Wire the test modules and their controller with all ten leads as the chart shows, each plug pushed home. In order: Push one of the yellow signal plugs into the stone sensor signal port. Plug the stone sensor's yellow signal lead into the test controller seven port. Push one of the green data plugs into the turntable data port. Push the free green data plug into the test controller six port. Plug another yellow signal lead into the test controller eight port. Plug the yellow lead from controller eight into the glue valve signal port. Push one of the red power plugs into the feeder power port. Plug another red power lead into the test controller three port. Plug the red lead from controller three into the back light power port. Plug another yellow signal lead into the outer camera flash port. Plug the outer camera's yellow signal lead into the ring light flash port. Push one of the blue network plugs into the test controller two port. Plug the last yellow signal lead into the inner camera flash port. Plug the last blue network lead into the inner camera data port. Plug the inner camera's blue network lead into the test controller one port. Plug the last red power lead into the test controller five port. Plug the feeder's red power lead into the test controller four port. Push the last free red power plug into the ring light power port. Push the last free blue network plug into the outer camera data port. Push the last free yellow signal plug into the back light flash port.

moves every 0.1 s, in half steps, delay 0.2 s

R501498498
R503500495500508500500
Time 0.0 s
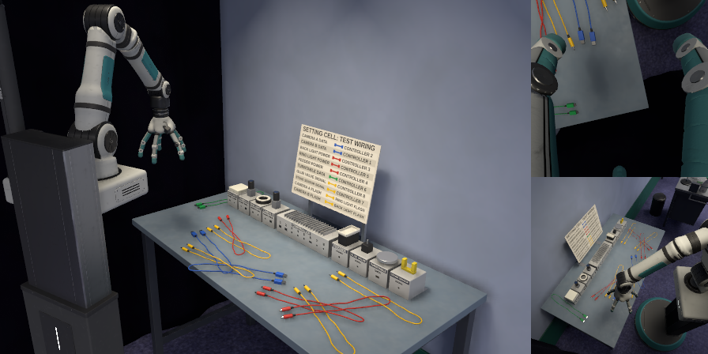C520 R401646716500600500414500551158t500410647i585472647m553573647r447573647l415472647e381519639

R504504493500520500500
R511510488500534500500
R520518484498548501500
R525526480498556501500
R525528480498558499500
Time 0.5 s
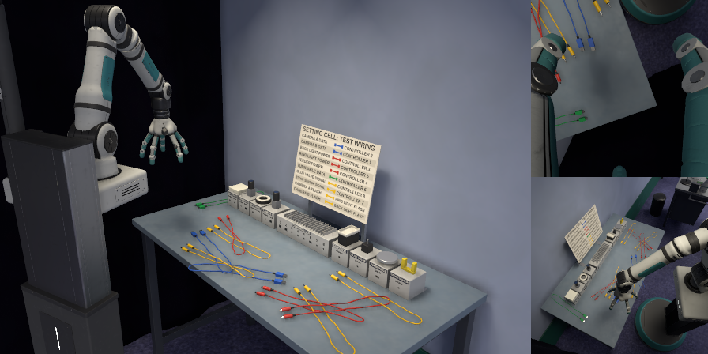C520 R403648715500600499425500566158t500410647i585472647m553573647r447573647l415472647e381519639

R527528479498558499500
R527528477498558501500
R529528477498558501500
R529528477500558500500
R527528477500558500500
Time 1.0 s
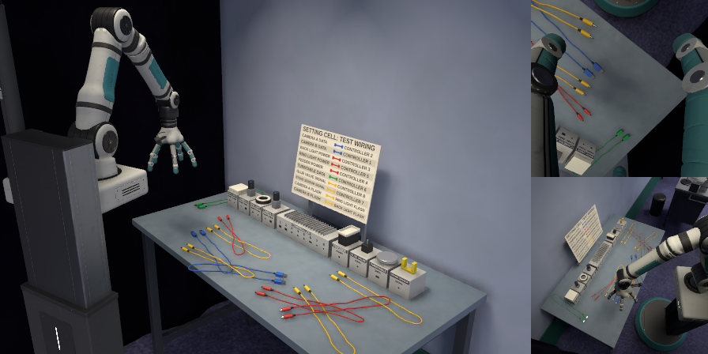C520 R409656710499600497469502595158t500410647i585472647m553573647r447573647l415472647e385521643

R525524478498558501500
R520518484498550501500
R512512490500536500500
R507506494500522500500
hold
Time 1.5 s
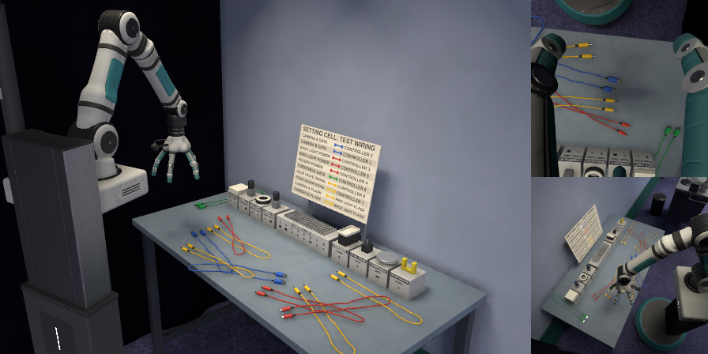C520 R415662705497600497519504598158t500410647i585472647m553573647r447573647l415472647e389523645

hold
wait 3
R501496496
hold
hold
R502498493
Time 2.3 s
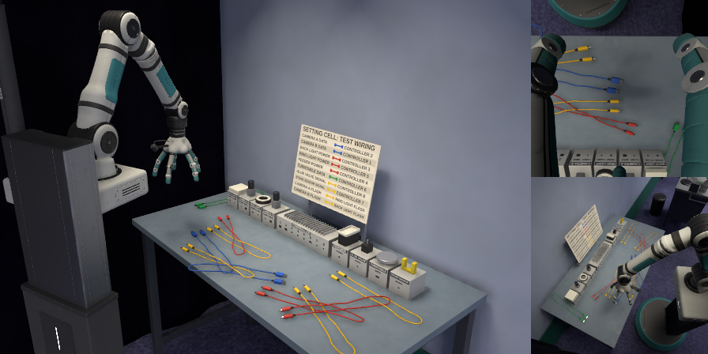C520 R416663705497600497525504597158t500410647i585472647m553573647r447573647l415472647e390524645

R516494483502500499500
R532490467505500496500
R552486449505500494500
R565484437505500494500
R572482433505500494500
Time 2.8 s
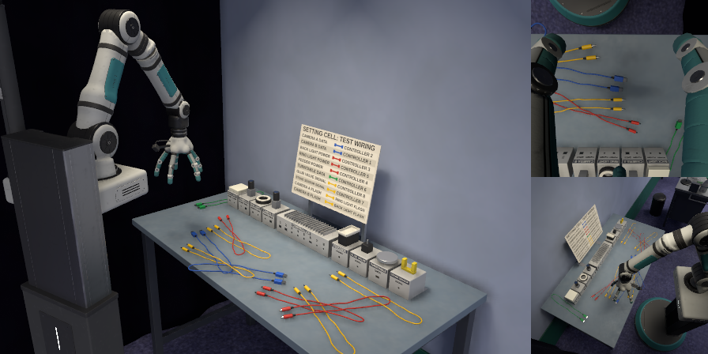C520 R419662702498600499525502597158t500410647i585472647m553573647r447573647l415472647e390522643

R572482433504502493500
R572482433504502493500
R571482431504500493500
R571482431504500493500
R572482433504500493500
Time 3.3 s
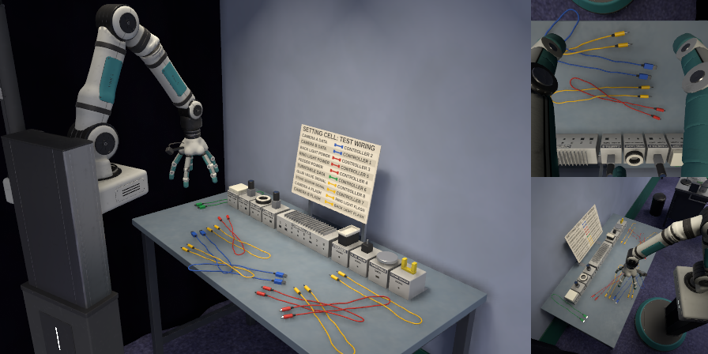C520 R437658685503600503526496597158t500410647i585472647m553573647r447573647l415472647e392519631

R572480433505500494500
R572482433503500495500
R572482433502500493500
R572482433504500493500
R572482433504500493500
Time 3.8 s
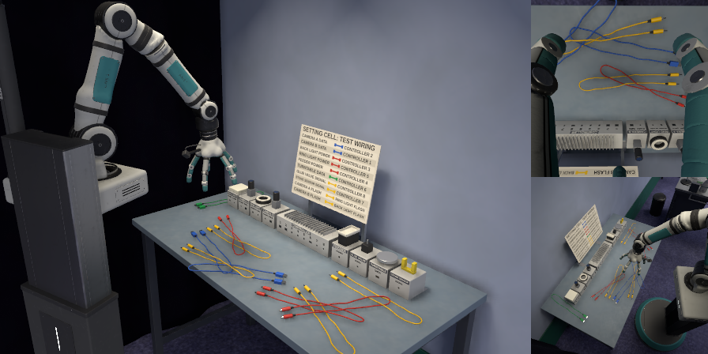C520 R457653667508599508525491596158t500410647i585472647m553573647r447573647l415472647e394517622

R568482436504500493500
R555486448504500493500
R539490463
R518494482501500496500
R505498494
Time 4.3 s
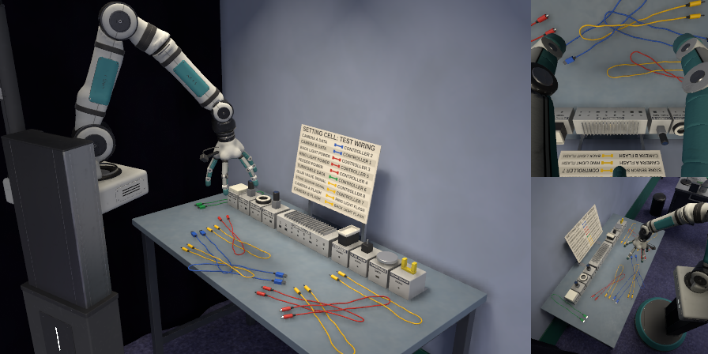C520 R475649651514598512524485596158t500410647i585472647m553573647r447573647l415472647e397517617

hold
hold
hold
hold
R498498501
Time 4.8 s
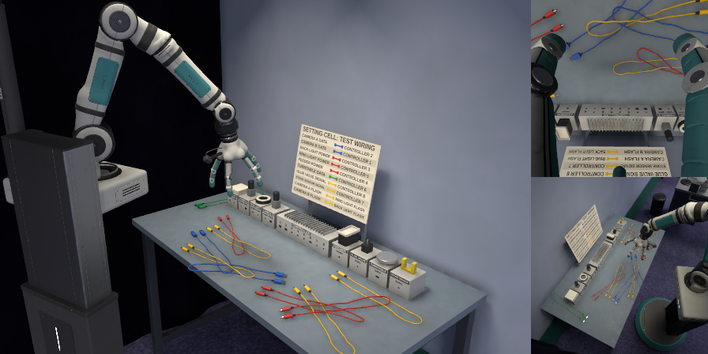C520 R477648649516598512524484596158t500410647i585472647m553573647r447573647l415472647e398517616

hold
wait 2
R500516487494502508500
R501536475488502516500
R504558459482500524500
R507570448477500528500
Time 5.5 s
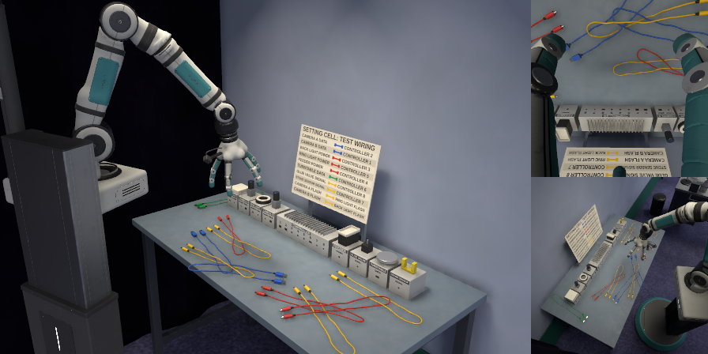C520 R477649648514598511525486596158t500410647i585472647m553573647r447573647l415472647e399518617

R505562453478500525500
R503542468484500517500
R499520484492498509500
hold
hold
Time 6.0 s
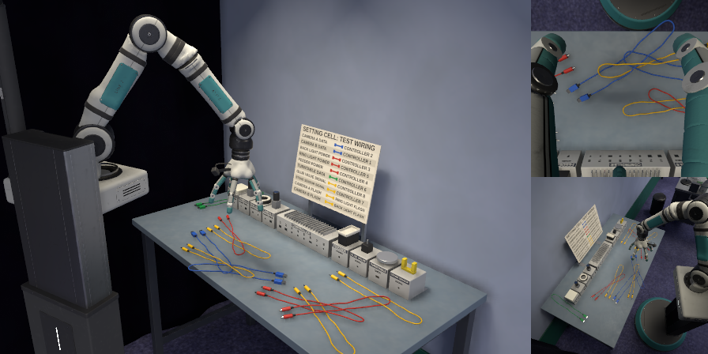C520 R478664637492600494525508596158t500410647i585472647m553573647r447573647l415472647e417526621

hold
R513498480
R527498458
R545496434501502498500
R559494420
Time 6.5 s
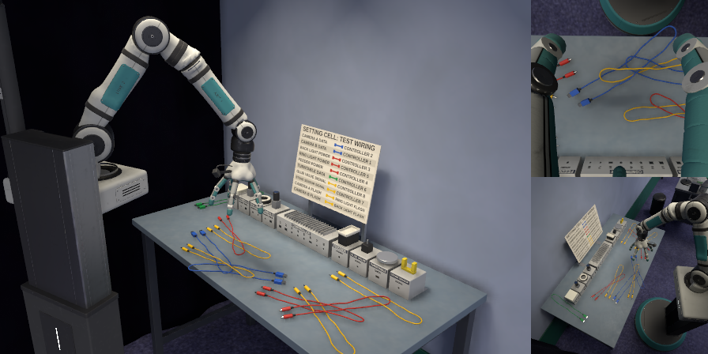C520 R479665635491599493525509597158t500410647i585472647m553573647r447573647l415472647e419527620

R563494410501500498500
R565496410
R563496410501500498500
R563496410501500496500
R563494410
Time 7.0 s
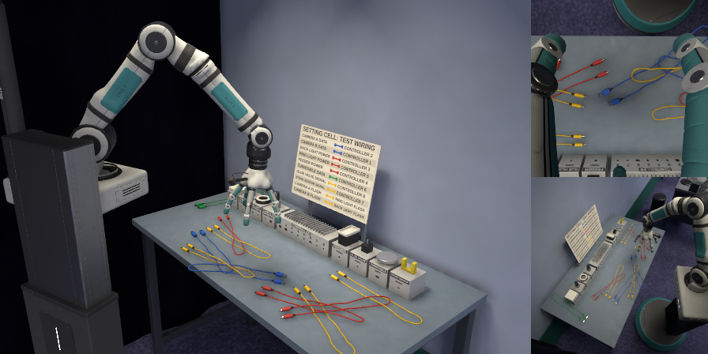C520 R494664614492600495525507597158t500410647i585472647m553573647r447573647l415472647e426531612

R563494412501500498500
R563494412
R563496410501500496500
R563496412
R560494415
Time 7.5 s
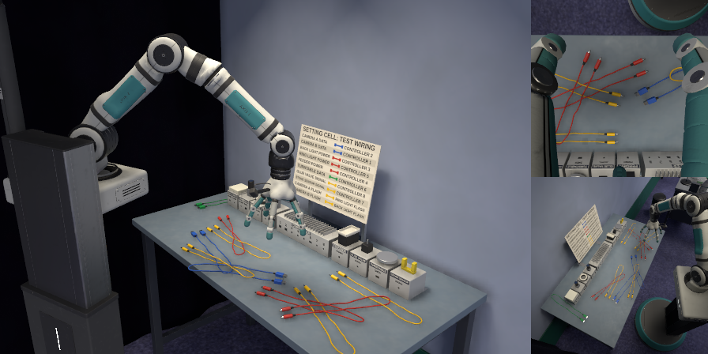C520 R511664590494600497525505597158t500410647i585472647m553573647r447573647l415472647e435539601

R546494432499500498500
R532496453501500498500
R514498477
hold
hold
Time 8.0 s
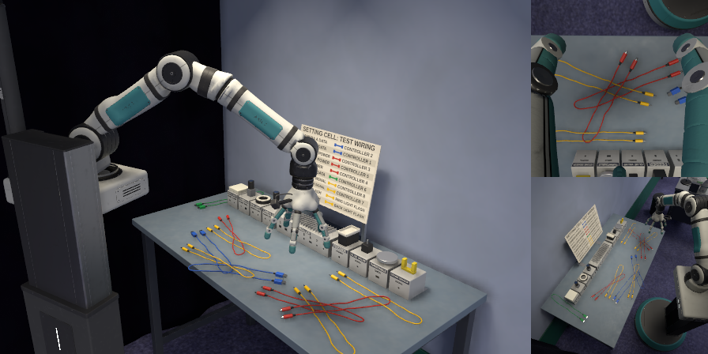C520 R525663571495600498525503597158t500410647i585472647m553573647r447573647l415472647e442549592

hold
hold
R499498502
hold
hold
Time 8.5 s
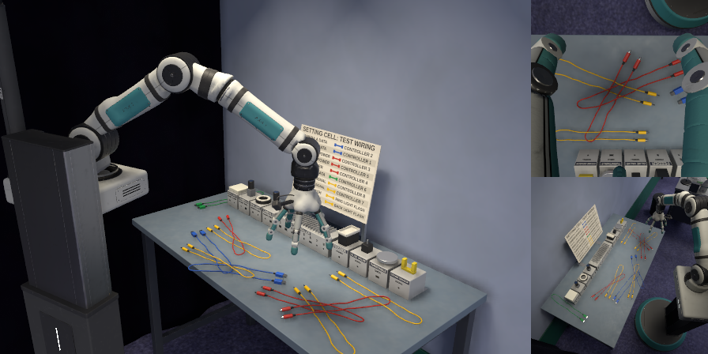C520 R526663570496600498525503597158t500410647i585472647m553573647r447573647l415472647e442549591

hold
R497494518502518501500t500503500i497501500m498497500r502497500l503501500
R496490537506536507500t500507500i493502500m496494500r504494500l507502500
R496486556509546508500t500510500i491503500m495492500r505492500l509503500
R497484566511550507500t500510500i491503500m494492500r506492500l510503500
R497482572512552507500t500509500i491503500m494492500r506492500l510503500
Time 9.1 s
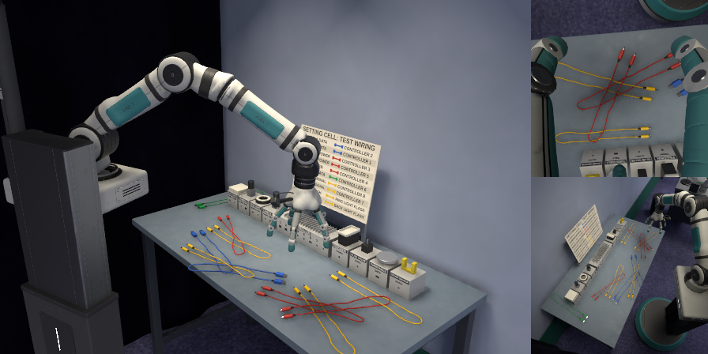C520 R526662574494600500537502593156t500414647i582473647m550569647r450569647l418473647e443550592

R495482573512552507500t500506500i490503500m494492500r506492500l510503500
R493482569512552507500t500505500i490503500m494491500r506491500l510503500
R494484564514548504500t500505500i490503500m494491500r506491500l510504500
R495488545511540503500t500507500i490504500m493491500r507491500l510504500
R495492526509528502500t500508500i490504500m493491500r507491500l510504500
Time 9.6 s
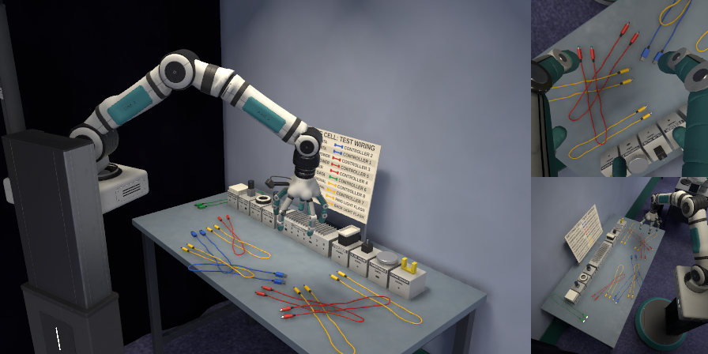C520 R525658593491599514576498565126t500427647i567478647m541556647r459556647l434478647e442548597

R497494511506514498500t500508500i489504500m493491500r507491500l511503500
R497498503502504499500t500508500i489503500m493491500r507491500l511503500
R498498499t500508500i489503500m493491500r507491500l511503500
Rt500508500i489503500m493491500r507491500l511504500
Rt500509500i489504500m493491500r507491500l511504500
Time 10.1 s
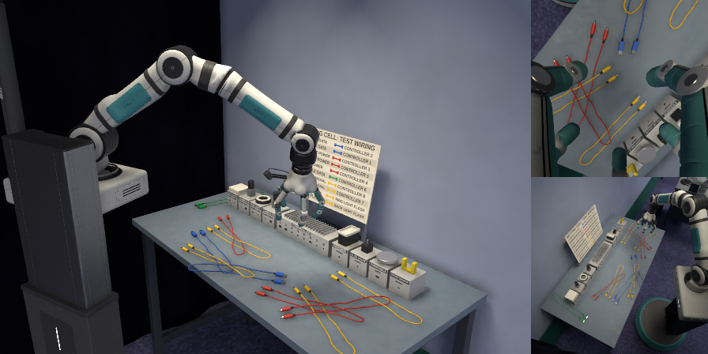C520 R525657600494597522588495546095t500439647i551484647m531543647r469543647l449483647e441546598

Rt500510500i489504500m493490500r507490500l511504500 B500496497
Rt500511500i489504500m493490500r507490500l511504500 B499488490
Rt500511500i489504500m493490500r507490500l511504500 B498478482
Rt500511499i488504499m493490499r507490499l512504499 B496468474
Rt500511499i488504499m493490499r507490499l512503499 B495460467
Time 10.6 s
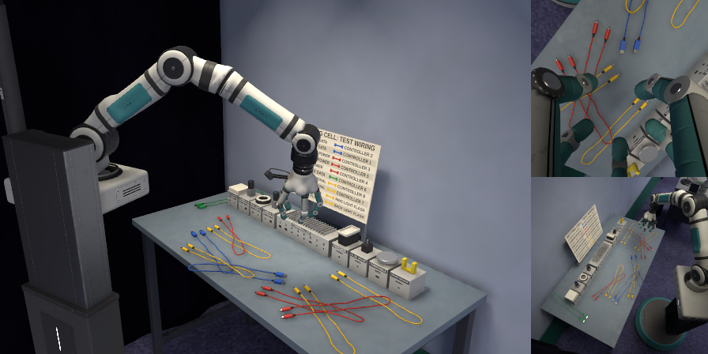C520 R526656597494597522589495546063t500453647i535489647m521529647r479529647l466489647e443546596

Rt500511500i489503500m496495500r504495500l506502500 B494454461
Rt500511500i495501500m497496500r503496500l505501500 B494449457
Rt500511500i496501500m498497500r502497500l504501500 B493447455
Rt500511500 B493446454
Rt500502499i494502498m496495498r504495498l506502498 B493447455
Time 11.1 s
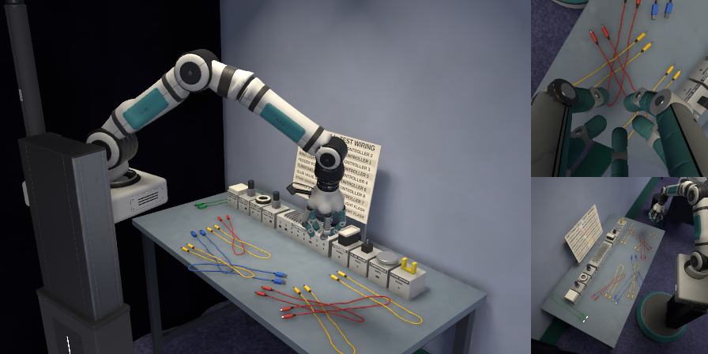C520 R543657563497597522594495534033t500471647i520494647m513518647r487518647l479493647e459546572

Rt500501500i499500500m499499500r501499500l501500500 B494450458
Rt500502500 B494456463
Rt500504499i497501498m498497498r502497498l503501498 B495462468
Rt500501500i501500500m501501500r499501500l499500500 B497470475
Rt500501500 B498480483
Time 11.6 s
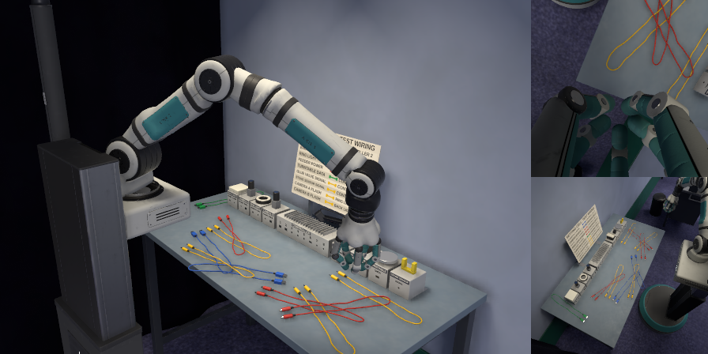C520 R557657517500597523598495519021t500479646i517494646m510514646r490514646l483494646e475546540

Rt500500501 B499491492
Rm501501501r499501501
hold
hold
hold
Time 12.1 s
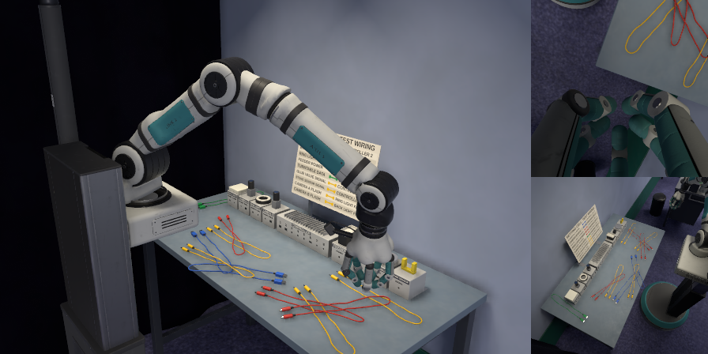C520 R559656501502597523599495513021t500481647i517494646m511515646r489515646l483494646e479545529

hold
hold
hold
R497492518500508506500
R498490536500516513500
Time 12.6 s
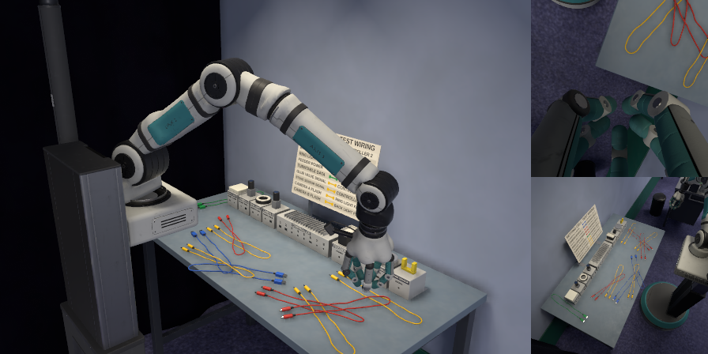C520 R560657501501597523599495514022t500481647i517494646m511515647r489515647l482494646e480546529

R505504565499520517500
R509522587499522517500
R512534597501522516500
R514536594503522516500
R513540592503520516500
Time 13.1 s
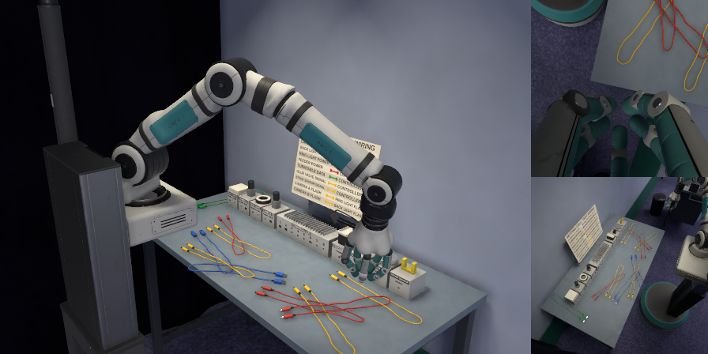C520 R561658514494597523600506500022t500481647i517494646m511515647r489515647l482494646e483547534

R513540592503518516500
R515542592504518513500
R515542592505518511500
R514542590505518511500
R512544590506518513500
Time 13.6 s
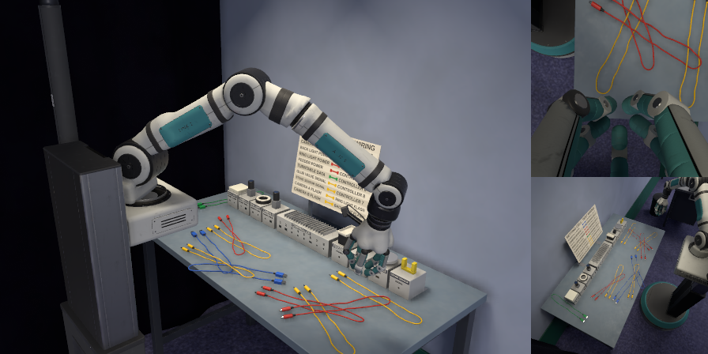C520 R565669539484595527596521482022t500481647i517494646m511515647r489515647l482494646e491555543

R514546590506518513500
R514546588505518511500
R514546588507518510500
R512546588507516510500
R511548586507516510500
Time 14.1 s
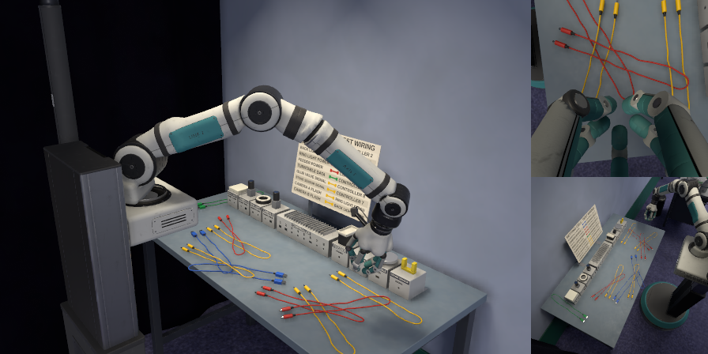C520 R569682563478591534589533468022t500481647i517494646m511515647r489515647l482494646e499567552

R513548586507518510500
R513548586509518510500
R511550586509518510500
R511552586511518509500
R509552585511518509500
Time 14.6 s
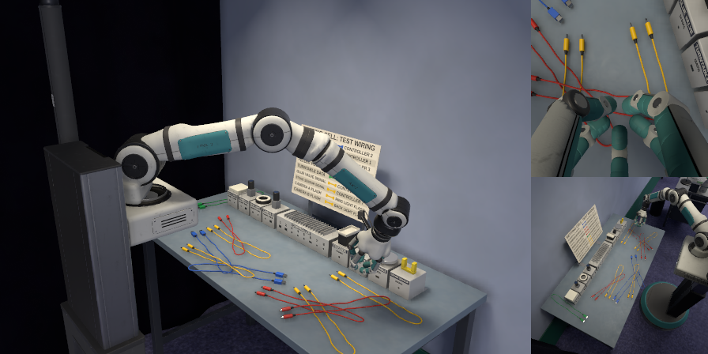C520 R574695587474586543578545457022t500481647i517494646m511515647r489515647l482494646e505583560

R508554583511518509500
R507554579511520507500
R502546562511518507500
R497532539509514503500
R497516518
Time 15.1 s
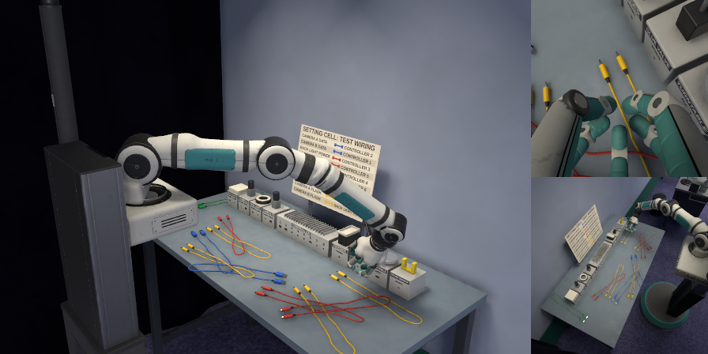C520 R577709610474579555566556450022t500481647i517494646m511515647r489515647l482494646e507605568

R499504504502502499500
hold
R498498499
R495500504t500498500i502499500m501501500r499501500l498500500
R485518521
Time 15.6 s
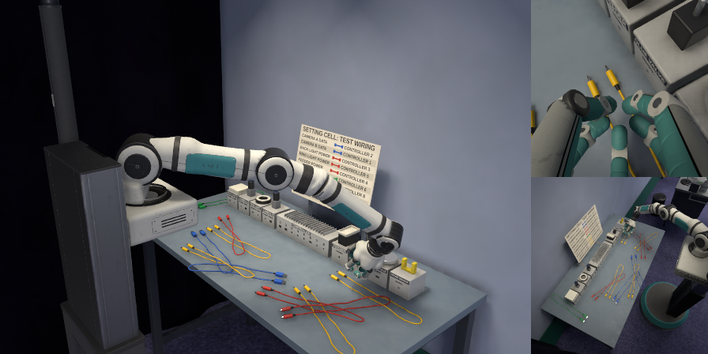C520 R577714615476577560561560448022t500481647i517494646m511515647r489515647l482494646e506611569

R475538541t500499500
R470550553
R471548550
R480536531
R489524514
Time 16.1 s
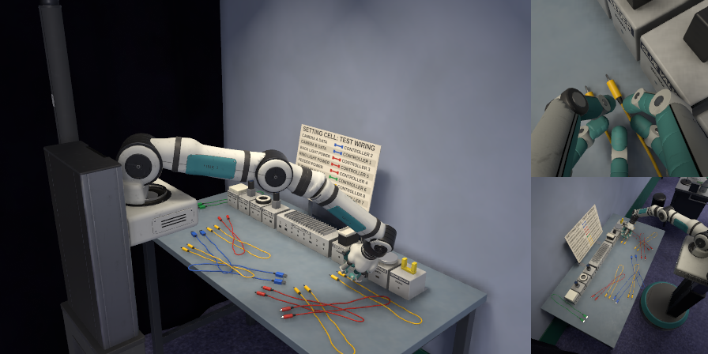C520 R573721623476577560561560448024t500480647i519494646m512516647r488516647l481494646e505615573

R496512501
R496508499
hold
Rr498505502
Rr497506503
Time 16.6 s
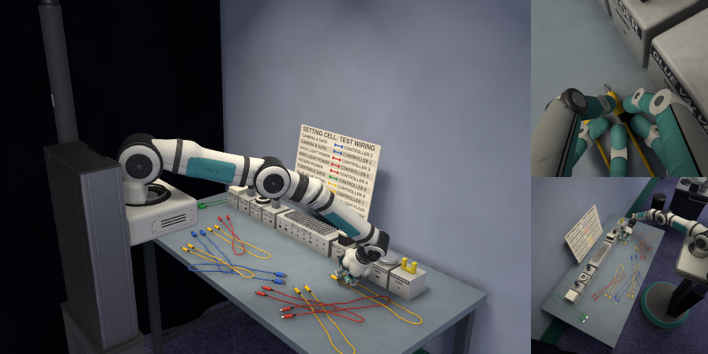C520 R571727627476577559562559448021t500480647i519494646m512516647r490513645l481494646e504620576

Rt500504500i497501500m498497500r500501502l503500500
Rt500505500i494502500m497496500r502500502l506502500
Rt500505500i491503500m497495500r502499501l509503500
R496502501t500505500i495502500m496495500r502498501l505501500
Rt500505500i495502500m496495499r502499501l505501500
Rt500504498i496502498m496495497r502498499l504502498
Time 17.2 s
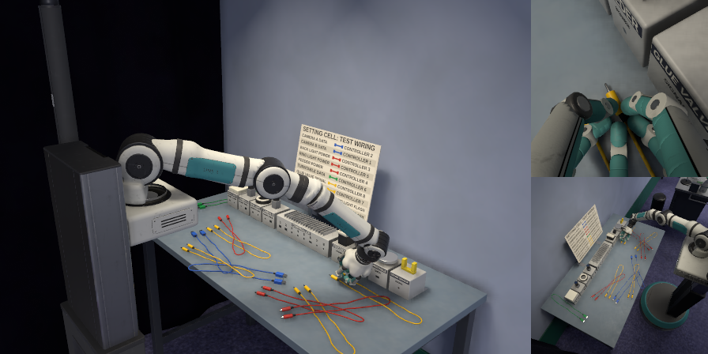C520 R571728627476577559562559448014t500484647i514495647m510513647r492510645l485495647e504620576

Rt500507496i491503495m493492494r505495496l509504495
Rr505494496l509504495
Rr505495497
Rl508503496
R498498499
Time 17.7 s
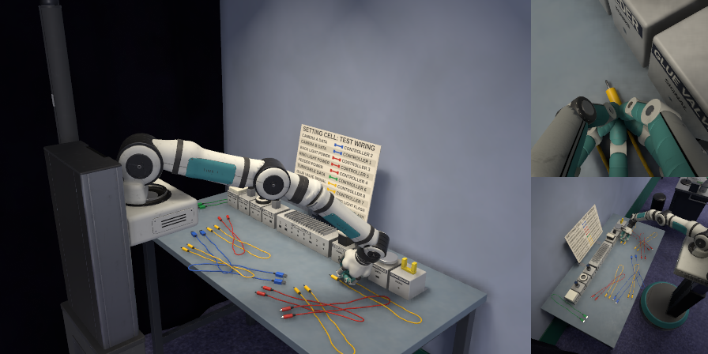C520 R571728627476577560561559448006t500489646i510497646m508510647r493507645l489496646e504621576

Rt500499501i500499501m499500500r499502501l501501500
Rt500501500i498500499m497497498r502499499l503502498
Rt500505497i493502496m494493495r505495496l508503495
R498496499t500502500i499500500m498500499r501501501l502501499
R498492499t500503498i496501498m496496497r502498498l505502497
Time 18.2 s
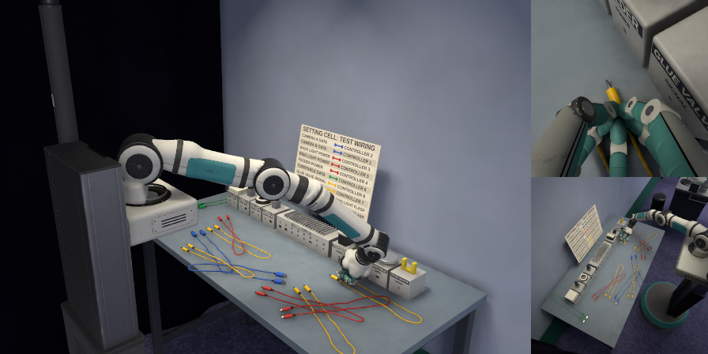C520 R571728627476577560561560448007t500488647i510497646m509510647r493507646l489496647e504621576

R498486501t500505497i493502496m493493495r504495496l508503495
R498478501i492502496m493492495r505494496l509504495
R498466501
R498454499
R498444499
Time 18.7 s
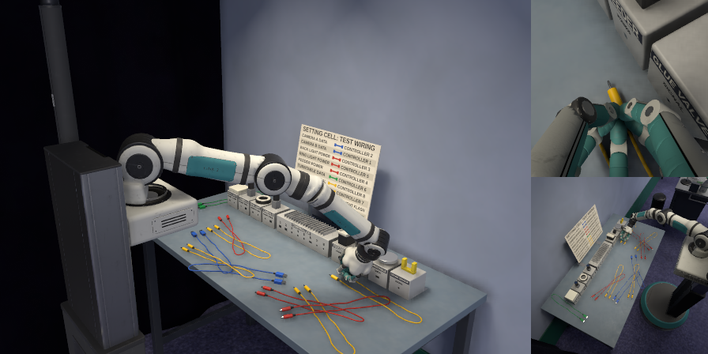C520 R571725627476577560561560448006t500490646i509498646m509510647r494507646l489496646e504618576

R498434499
R498424499
R498414499
R498428499
R496462501
